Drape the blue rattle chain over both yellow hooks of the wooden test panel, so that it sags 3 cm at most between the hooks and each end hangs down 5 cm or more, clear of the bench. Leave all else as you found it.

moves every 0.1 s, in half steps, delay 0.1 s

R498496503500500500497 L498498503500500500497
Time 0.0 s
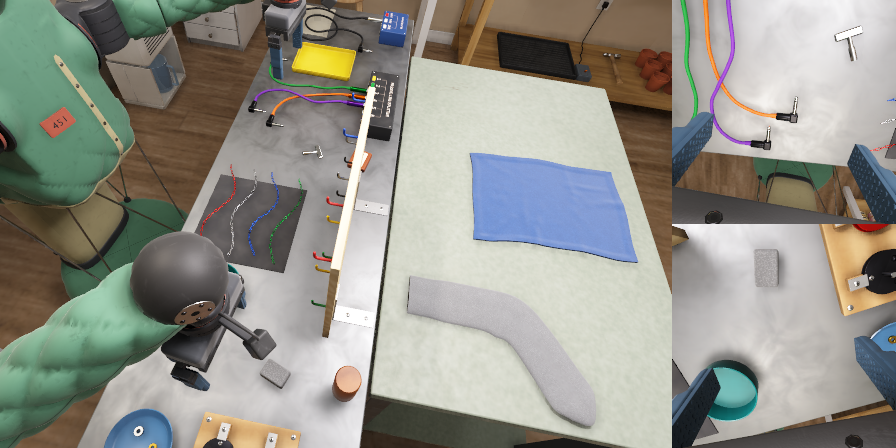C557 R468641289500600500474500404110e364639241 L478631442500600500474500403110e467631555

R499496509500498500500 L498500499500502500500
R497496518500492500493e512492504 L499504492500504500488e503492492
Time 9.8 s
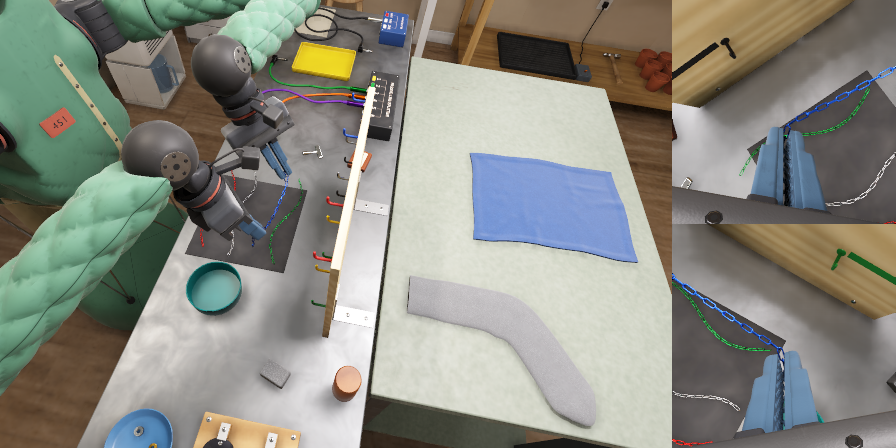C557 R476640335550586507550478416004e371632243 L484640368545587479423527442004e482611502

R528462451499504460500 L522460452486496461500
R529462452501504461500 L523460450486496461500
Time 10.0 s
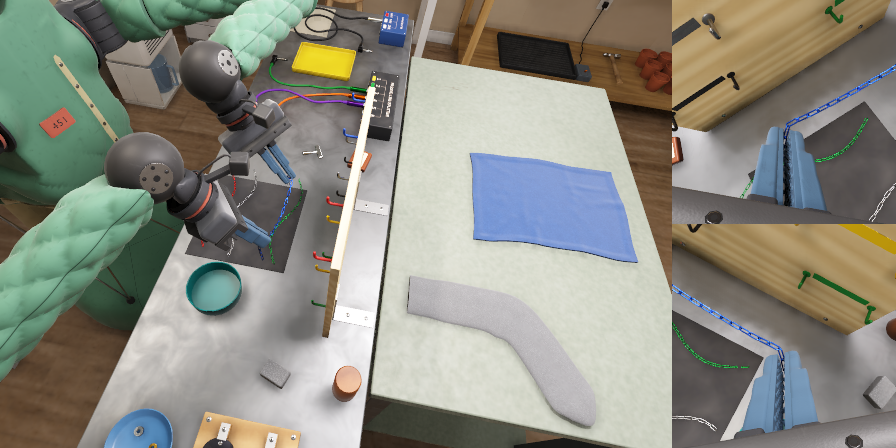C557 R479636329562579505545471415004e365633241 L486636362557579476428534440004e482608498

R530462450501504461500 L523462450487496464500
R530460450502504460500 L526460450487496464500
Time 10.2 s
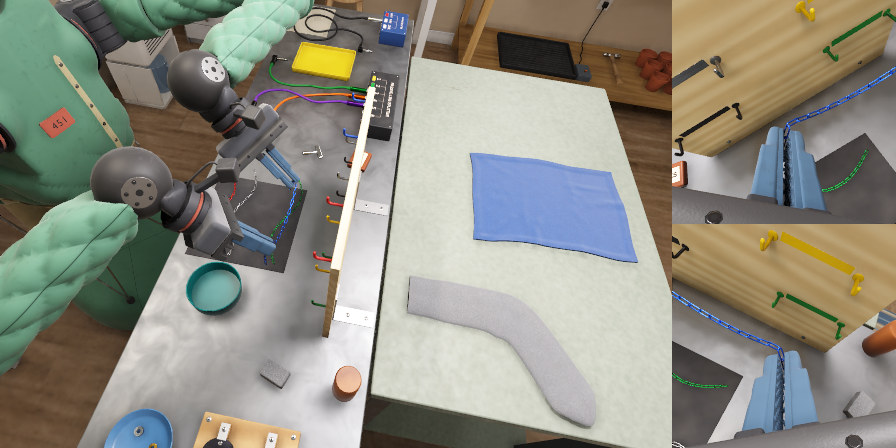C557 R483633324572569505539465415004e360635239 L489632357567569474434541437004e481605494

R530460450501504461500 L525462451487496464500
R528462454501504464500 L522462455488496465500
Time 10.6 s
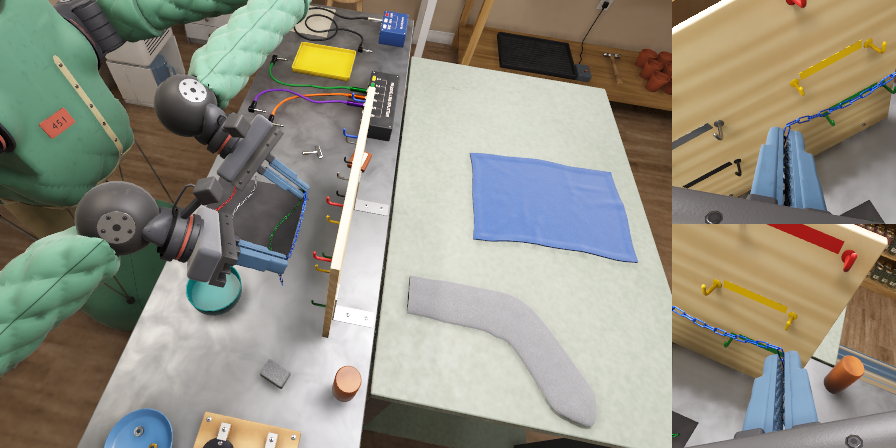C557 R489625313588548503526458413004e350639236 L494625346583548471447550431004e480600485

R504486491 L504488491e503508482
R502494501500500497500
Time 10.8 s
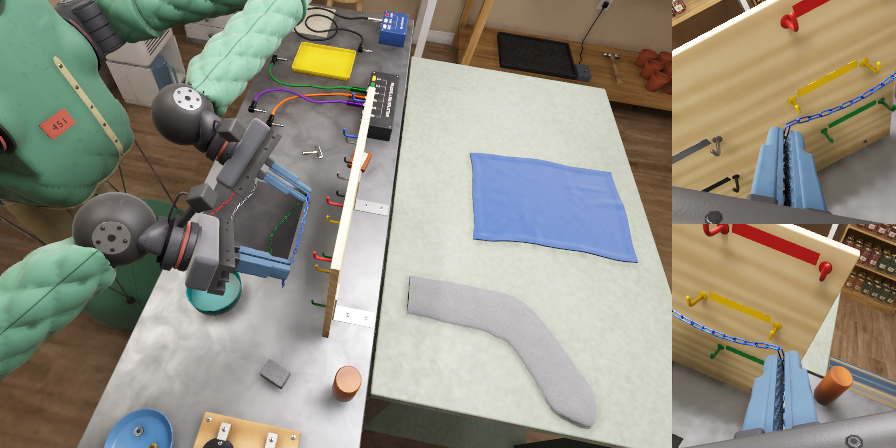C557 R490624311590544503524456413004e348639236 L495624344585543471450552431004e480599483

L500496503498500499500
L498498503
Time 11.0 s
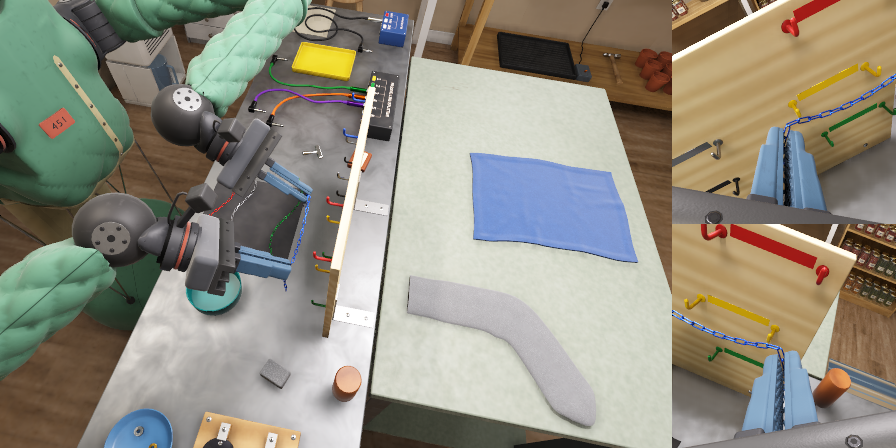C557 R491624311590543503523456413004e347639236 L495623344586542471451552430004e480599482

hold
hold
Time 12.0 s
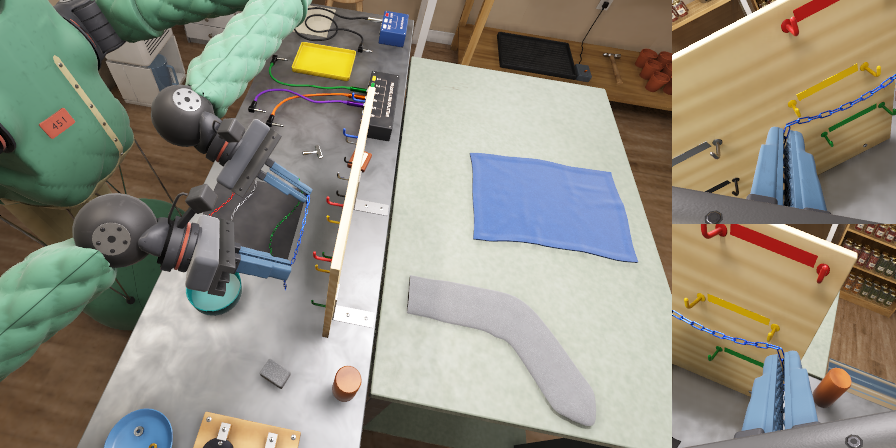C557 R490624311590543503523456413004e347640236 L495623344586542470451552430004e480599482

hold
hold
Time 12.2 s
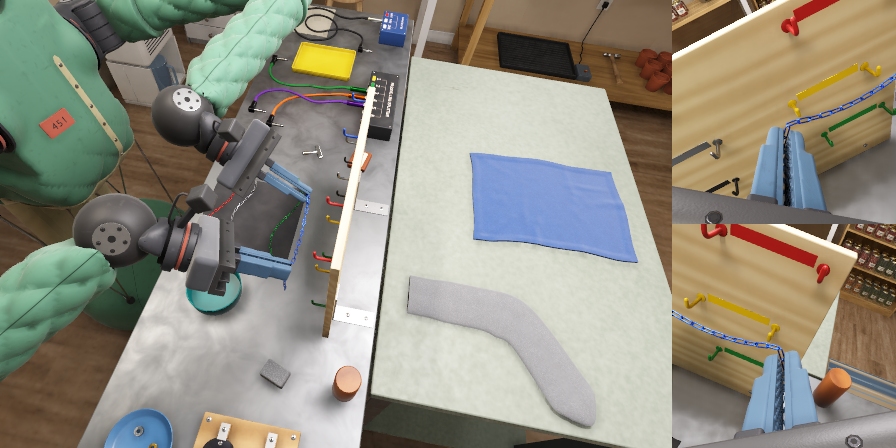C557 R490624311590543503523456413004e347640236 L495623344586542470451552430004e480599482

hold
hold
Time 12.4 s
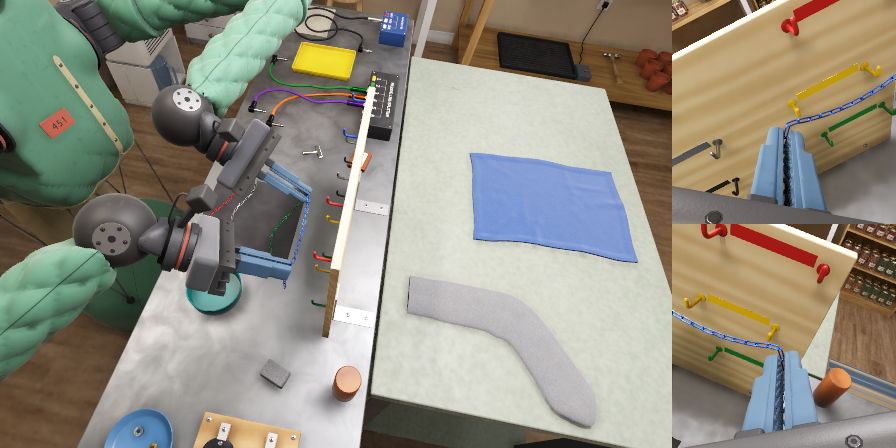C557 R490624311590543503523456413004e347640236 L495623344586542470451552430004e480599482

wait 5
R509496501500502500500 L510498503
R521496498 L524498500
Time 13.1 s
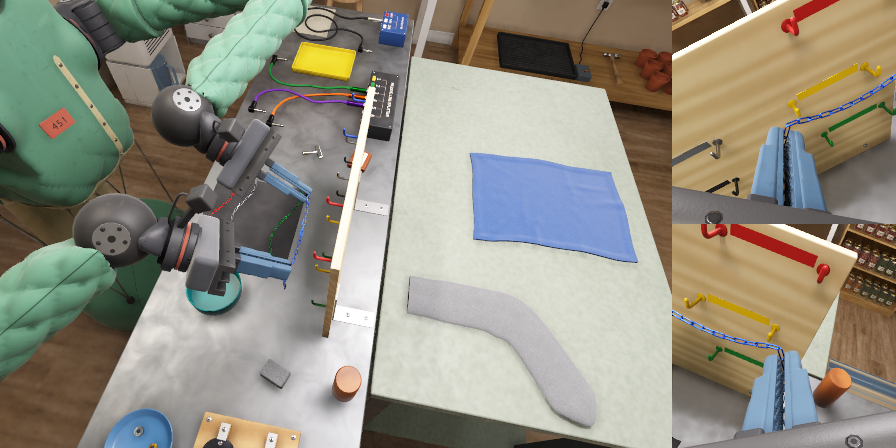C557 R490624311590543503523456413004e347640236 L495623344586542470451552430004e480599482

R540498496500502500500 L541500497
R546502494 L550504496502502501500
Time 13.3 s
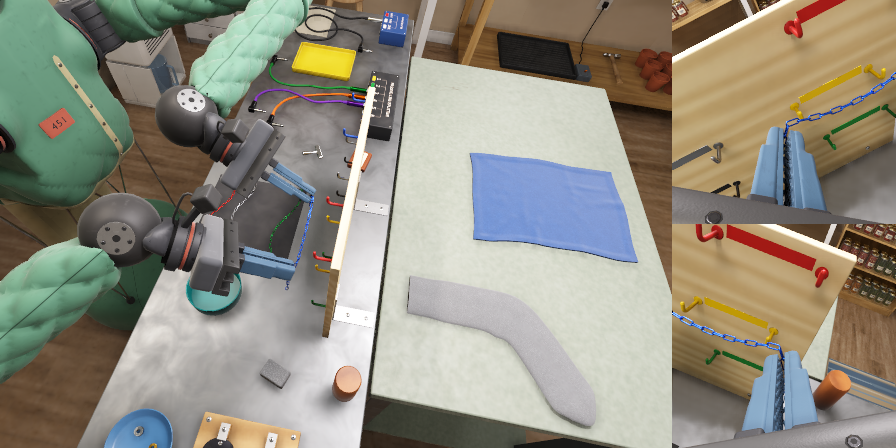C557 R493624310590543502522456413004e349640236 L498623344586542471451552430004e480600483

R540510496 L542512496
R526516499500502497500 L528518498
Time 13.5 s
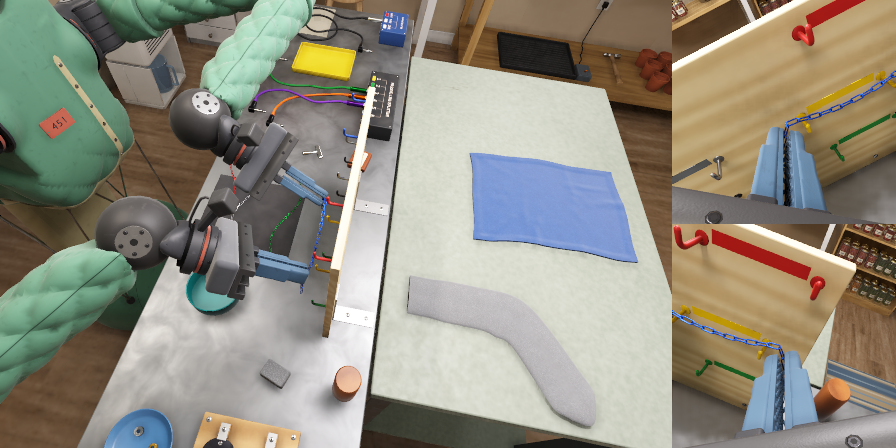C557 R498624309590543502522456413004e353640237 L503624343586543470450552430004e480601483

R512524501 L512524501
R503528502 L502528501
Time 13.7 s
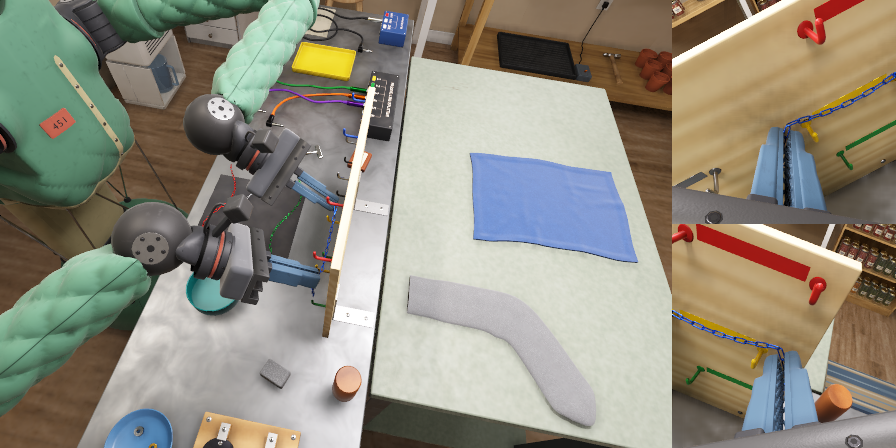C557 R501626309591542501521456413004e355641238 L507627342585543470450552431004e481602483

R499524504 L497526500
R498520506 L497520500
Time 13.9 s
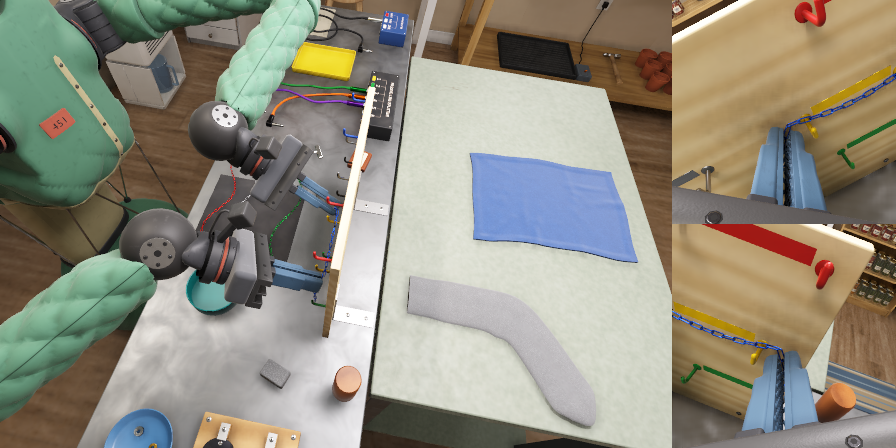C557 R502630309591542501521456413004e355643238 L507630342585543470450552431004e481604483

L499510502
hold
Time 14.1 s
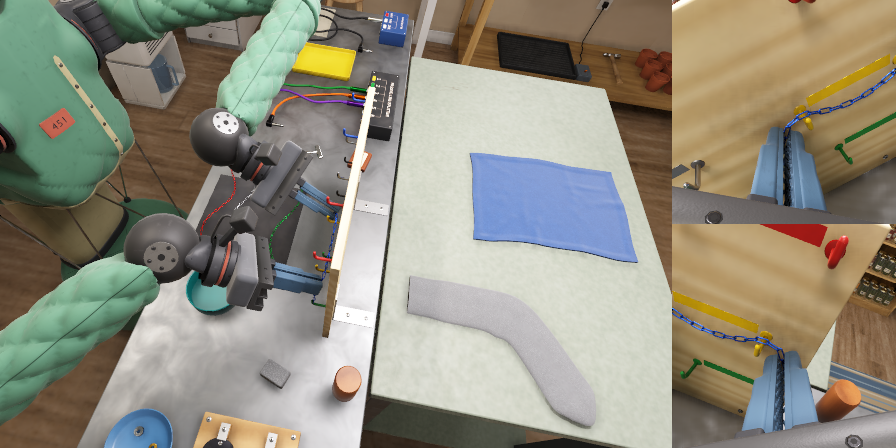C557 R502632309591542501521456413004e355644238 L507632342585543470450552431004e481605483

R499496502
hold
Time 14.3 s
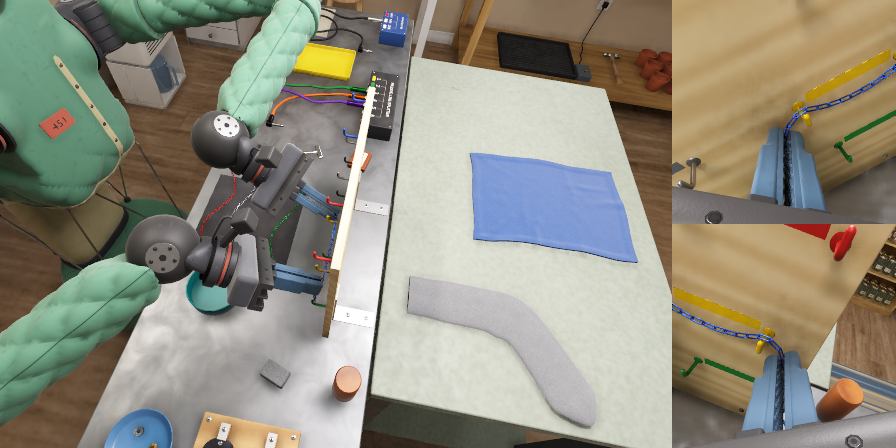C557 R502633309591542501521456413004e355644237 L507633342585543470450552431004e482605483

hold
hold
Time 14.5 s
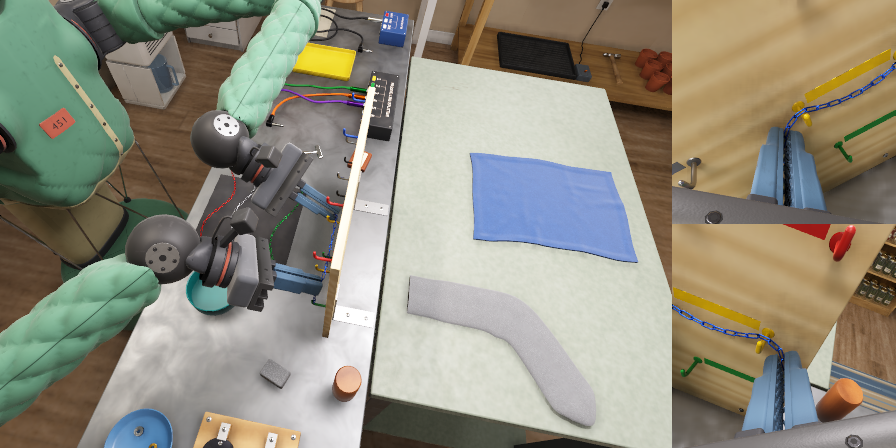C557 R502633309591542501521456413004e355644237 L507633342585543470450552431004e482605483

hold
hold
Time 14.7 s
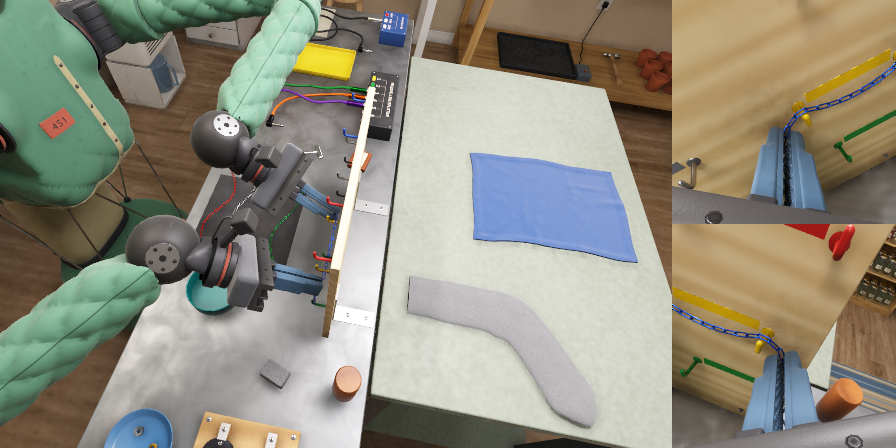C557 R502633309591542501521456413004e355644237 L507633342585543470450552431004e482605483

hold
hold
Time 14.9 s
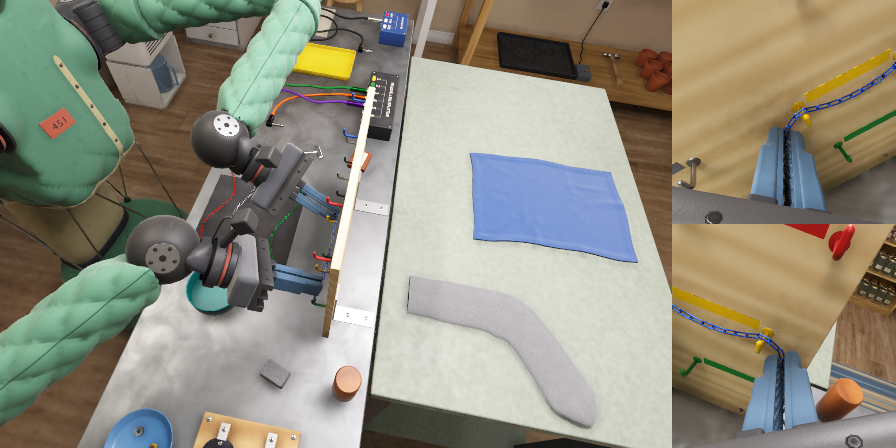C557 R502633309591542501521456413004e355644237 L507633342585543470450552431004e482605483

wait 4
R498498503499500502511 L496496502500500500511
hold
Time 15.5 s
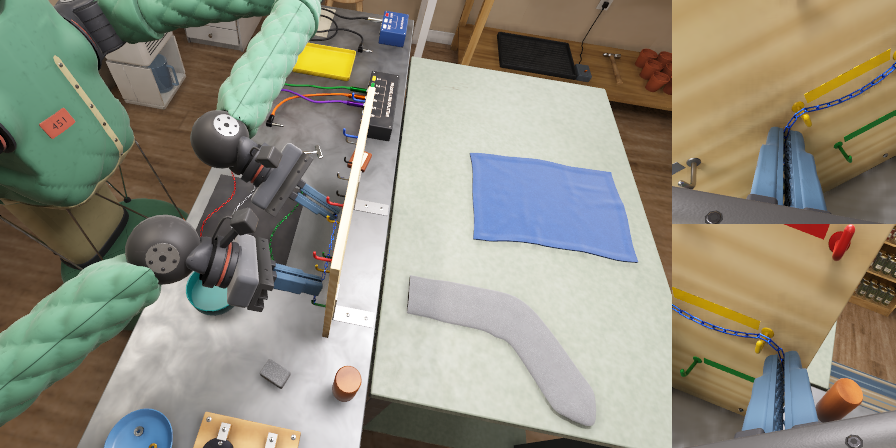C557 R502633309591542501521456413004e355644237 L507633342585543470450552431004e482605483

R497496500 L498496503
R496496499 L498496506
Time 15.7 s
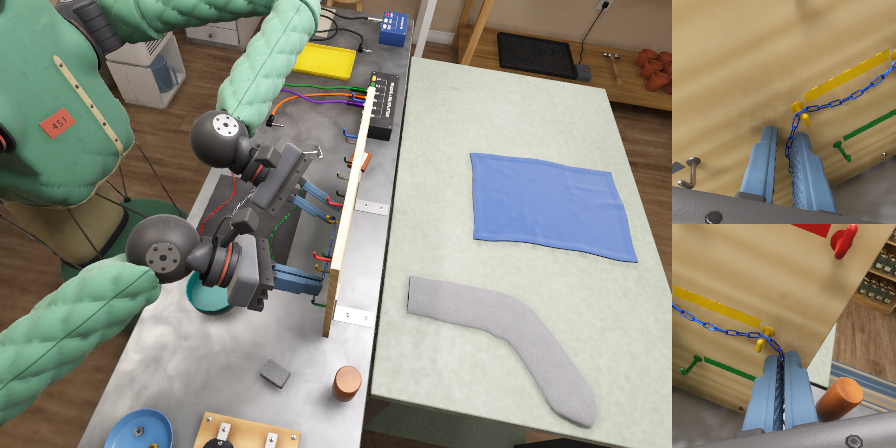C557 R502633309591542501521456413008e355644238 L507633342585543470450552431015e482605483

R488494499 L490494507
R479492502500500500504 L480492510498500499504
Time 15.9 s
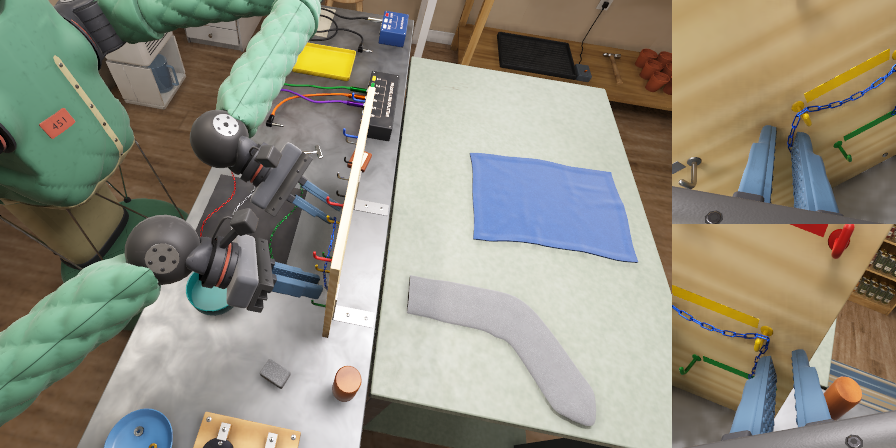C557 R502633309591542501521456413015e354644237 L507633342585543470450552431015e482605483

R472490502 L472492512
R463488503500500500520 L465490514500500500520
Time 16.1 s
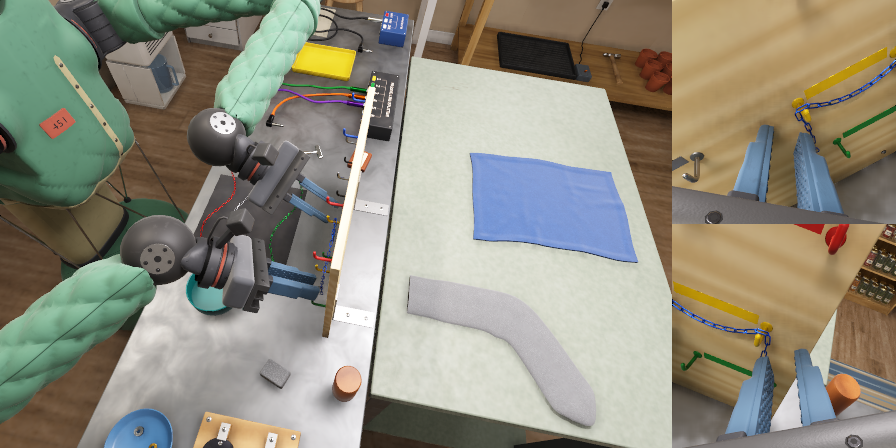C557 R500633309591543500521456413019e353644237 L505632343585542470450552431019e481605483

R448484504 L450484518e501502496
R432478503500500500520 L434478524500500500520
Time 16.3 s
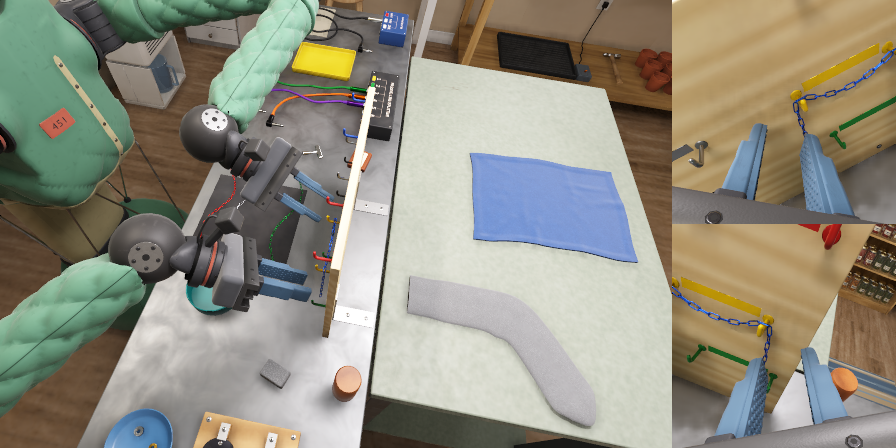C557 R496632309591542500521456413039e350643236 L502632344585542470450552431039e481604484

R424474503 L427476527
R426474504500500500507 L430474526500500500507
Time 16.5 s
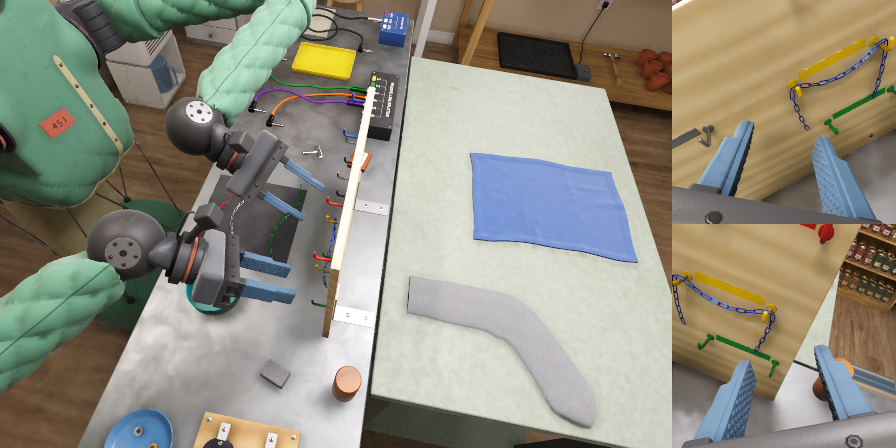C557 R491631309591542500521456413049e344642235 L497630345585542470450552431049e481603484

R443480504 L447480519
R465488504 L468488514
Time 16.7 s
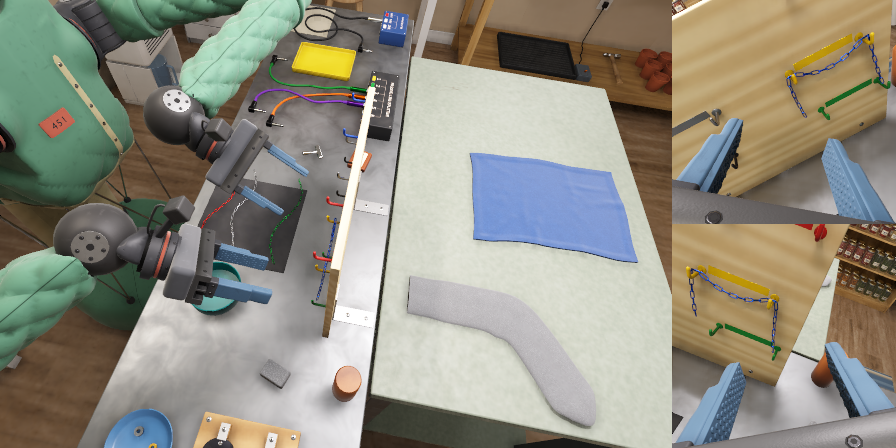C557 R481627309591542500521456413066e338641234 L488627349585542470450552431066e480600485

R486496502 L485496507
hold
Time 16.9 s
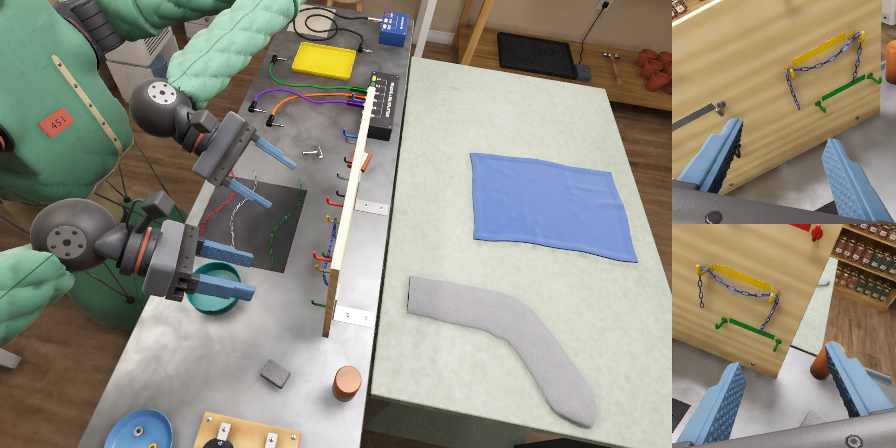C557 R478626309591542500521456413066e335641234 L484626350585542470450552431066e480599485

hold
L498496503
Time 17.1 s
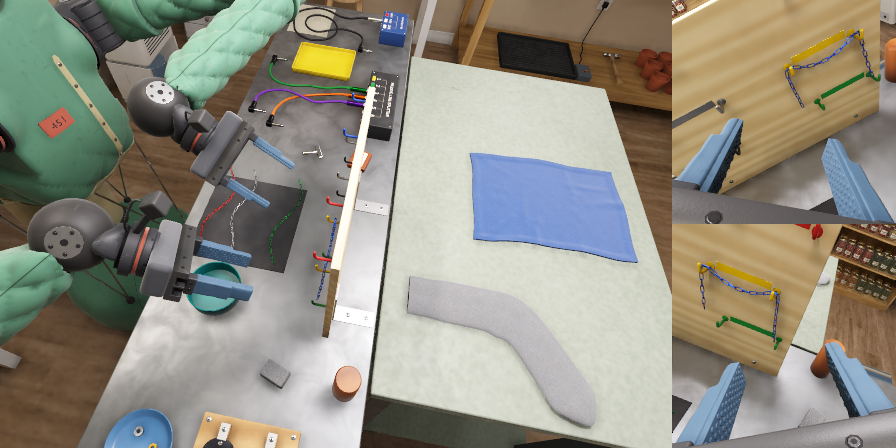C557 R477626309591542501521456413066e334641234 L484626350585542470450552431066e480599485

hold
hold
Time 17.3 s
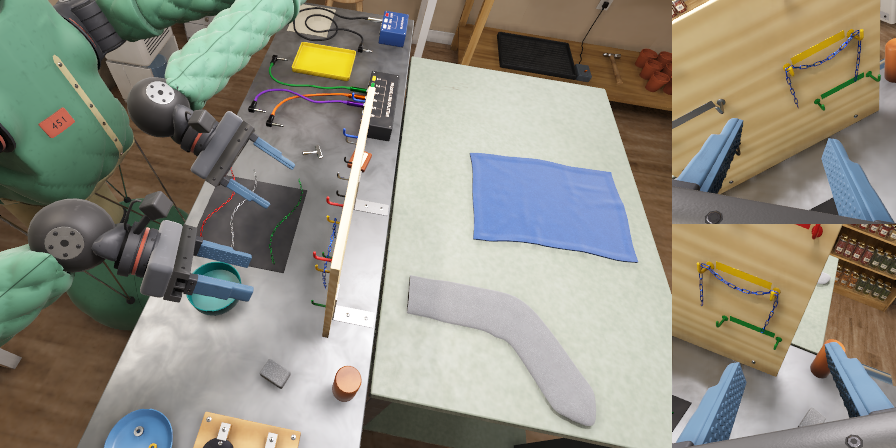C557 R477626309591542501521456413066e334641234 L484626350585542470450552431066e480599485

R498496503
hold
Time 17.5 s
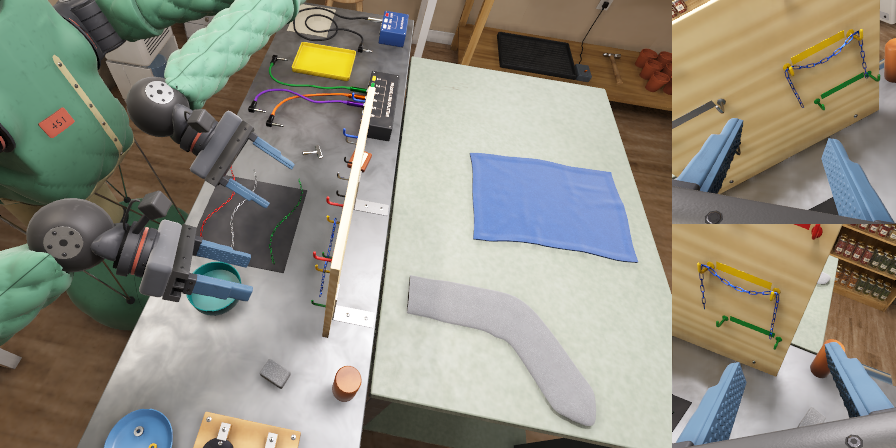C557 R477626309591542500521456413066e334641234 L483626350585542470450552431066e480599485

hold
hold
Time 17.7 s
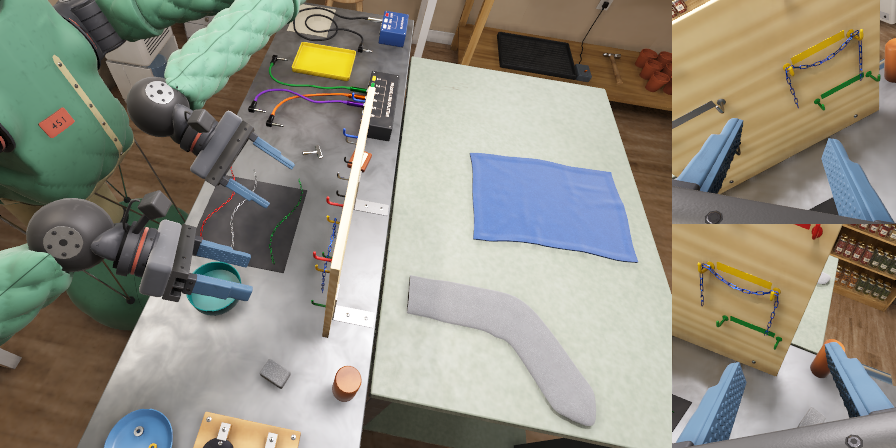C557 R477626309591542501521456413066e334641234 L484626350585542470450552431066e480599485

hold
hold
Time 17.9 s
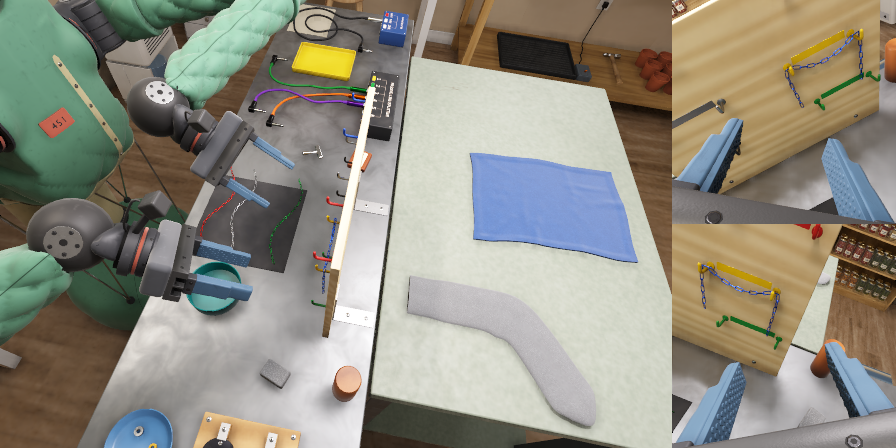C557 R477626309591542501521456413066e334641234 L484626350585542470450552431066e480599485

hold
hold
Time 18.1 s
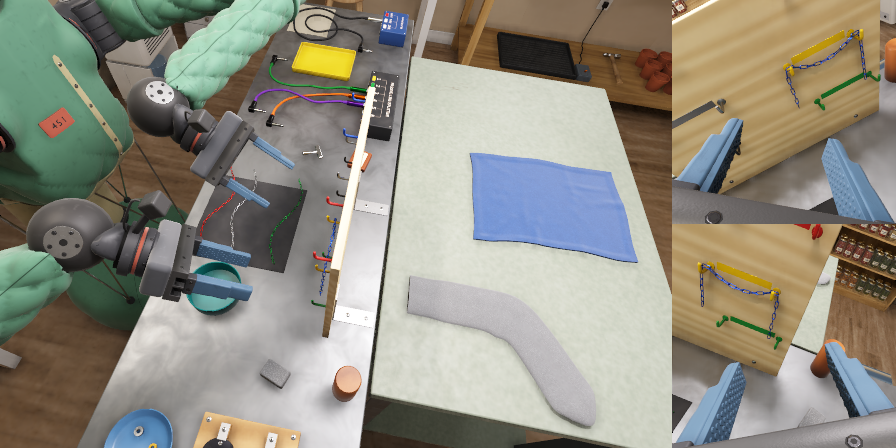C557 R477626309591542501521456413066e334641234 L484626350585542470450552431066e480599485

hold
hold
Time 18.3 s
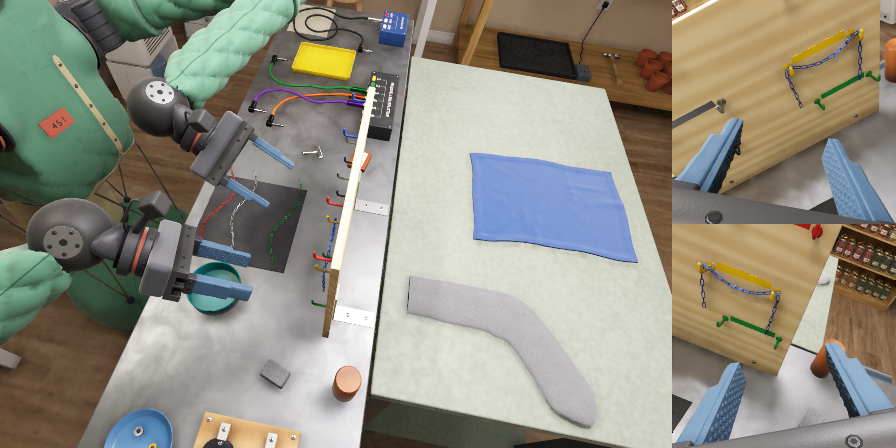C557 R477626309591542501521456413066e334641234 L484626350585542470450552431066e480599485

hold
hold
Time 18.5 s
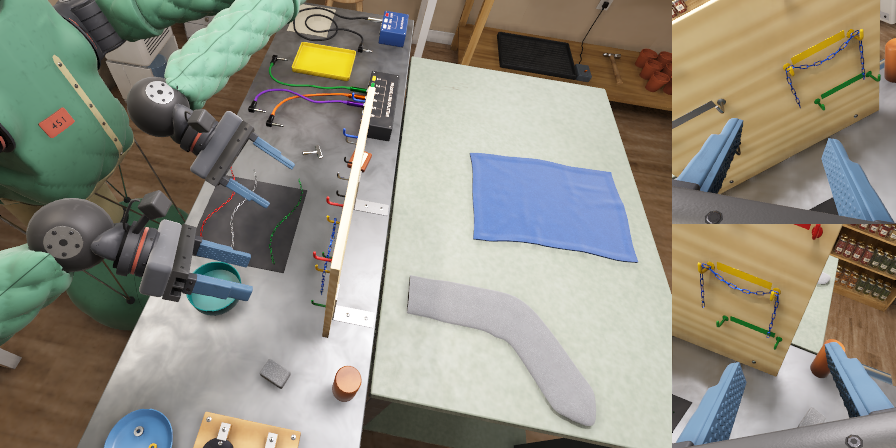C557 R477626309591542501521456413066e334641234 L484626350585542470450552431066e480599485

hold
hold
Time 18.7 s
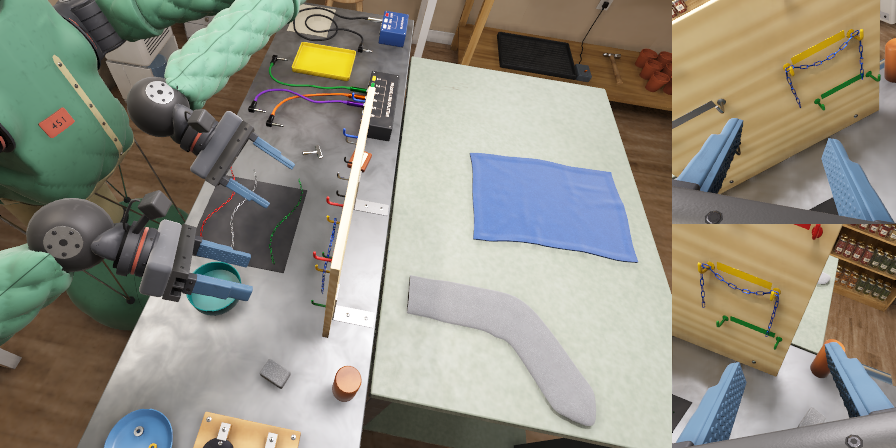C557 R477626309591542501521456413066e334641234 L484626350585542470450552431066e480599485

hold
hold
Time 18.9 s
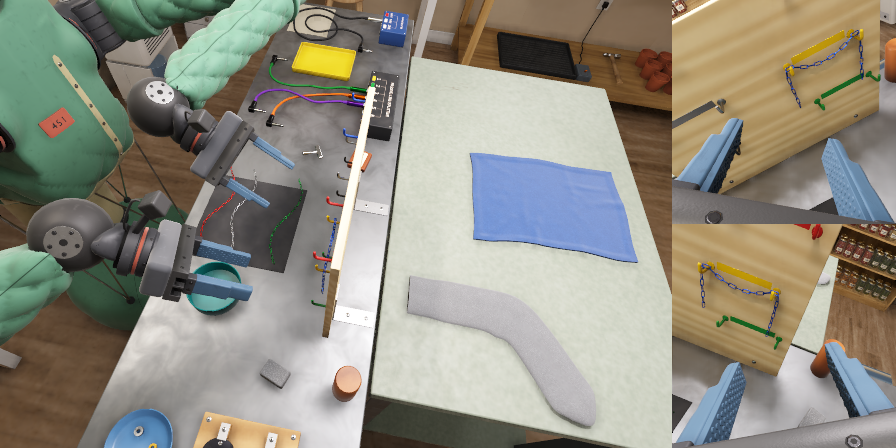C557 R477626309591542501521456413066e334641234 L484626350585542470450552431066e480599485

hold
hold
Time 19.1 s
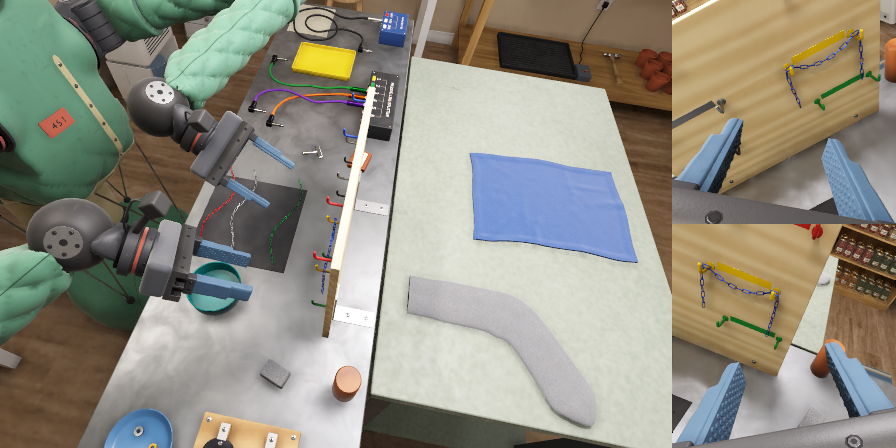C557 R477626309591542501521456413066e334641234 L484626350585542470450552431066e480599485

hold
hold
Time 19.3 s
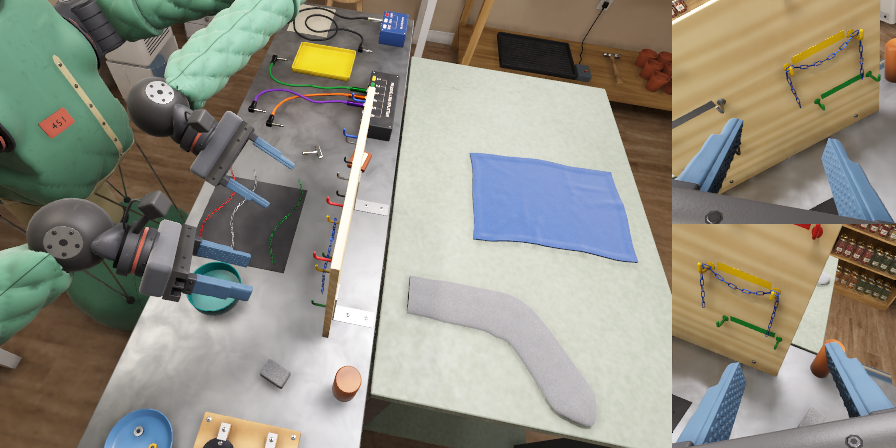C557 R477626309591542501521456413066e334641234 L484626350585542470450552431066e480599485

done
